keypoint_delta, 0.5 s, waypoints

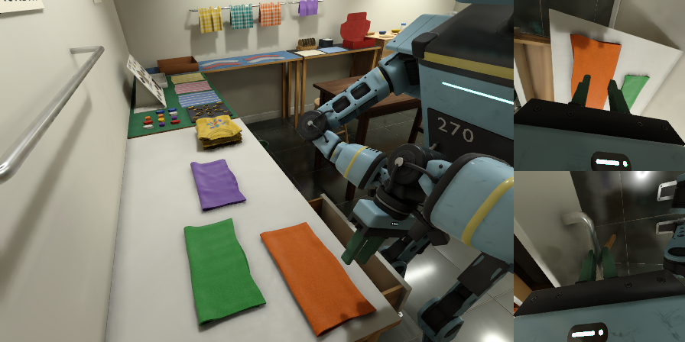R 298 657 544, -35 93 -12, 88 37 31, 12. L 173 446 336, -40 90 -15, -85 -43 -30, 33. Base. Camera 1349, -3 56 83, 100 5 0

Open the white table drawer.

R508499504517507504510501502 L500500500
